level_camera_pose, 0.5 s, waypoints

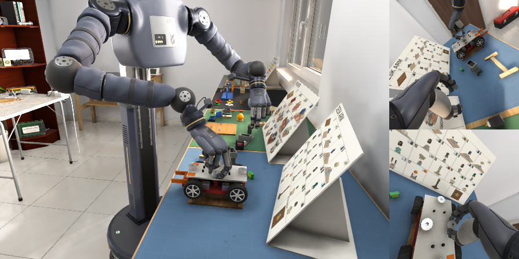R 59 361 671, 0 100 1, 80 0 -60, 16, tips 15 32 123, 24 64 125, 6 64 124, -10 42 56, -22 42 51. L 231 321 988, 0 100 0, 7 0 100, 37, tips 14 -20 125, 23 -73 125, 7 -73 125, -10 -40 66, -21 -39 59. Base. Camera 1216, 0 33 94, 100 0 0
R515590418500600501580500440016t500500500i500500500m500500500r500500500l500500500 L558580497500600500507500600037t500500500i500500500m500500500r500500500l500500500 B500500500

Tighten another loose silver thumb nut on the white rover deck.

R515591418500600500485500401001t502519494i498491497m500491497r500501500
